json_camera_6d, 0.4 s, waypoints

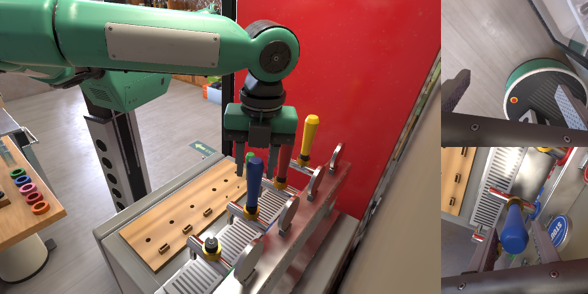R 63 42 448, 0 84 55, 99 8 -12, 43. L 58 -181 1373, 1 84 54, 2 54 -84, 110. Base. Camera 1431, -1 -84 -55
{"right": {"position": [0.063, 0.042, 0.448], "rotation": [0.141, -0.543, 0.828, 0.990, 0.078, -0.117], "gripper": 0.043}, "left": {"position": [0.058, -0.181, 1.373], "rotation": [1.000, -0.017, 0.009, 0.017, 0.538, -0.843], "gripper": 0.110}, "base": [0.000, 0.000, 0.000]}

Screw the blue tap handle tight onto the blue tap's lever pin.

{"right": {"position": [0.064, 0.041, 0.448], "rotation": [-0.695, -0.393, 0.602, 0.719, -0.382, 0.581], "gripper": 0.043}, "left": {"position": [0.058, -0.181, 1.373], "rotation": [1.000, -0.017, 0.009, 0.017, 0.538, -0.843], "gripper": 0.110}, "base": [0.000, 0.000, 0.000]}
